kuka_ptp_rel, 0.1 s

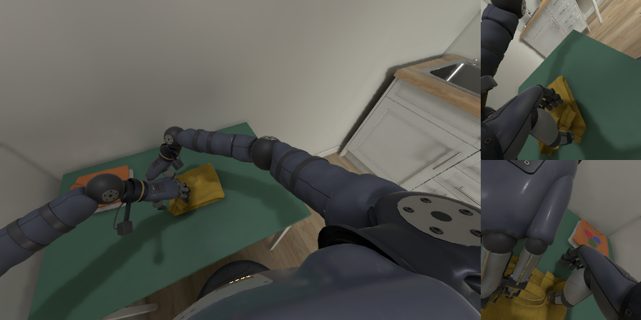R joints 62 2 -75 54 91 -62 -48, 537 112 42, -11 0 -99, -2 100 0, 60, tips 15 9 124, 21 85 125, 4 84 125, -13 84 122, -27 87 109. L joints 57 48 -79 114 77 -51 -30, 430 84 78, 11 1 -99, -3 100 1, 60, tips 15 -9 124, 21 -84 125, 4 -84 125, -13 -84 122, -27 -87 109. Torso joints 706. Base. Head -23 52. Camera 119 -29 631, 56 -24 -79, -40 -92 0

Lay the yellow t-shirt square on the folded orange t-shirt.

R: PTP_REL {A1 -0.05, A2 -0.35, A3 -0.10, A4 0.01, A5 -0.24, A6 0.16, A7 0.39}
L: PTP_REL {A1 0.11, A2 -0.02, A3 0.15, A4 0.76, A5 -0.93, A6 -0.23, A7 1.85}
L: GRIP(59.9)
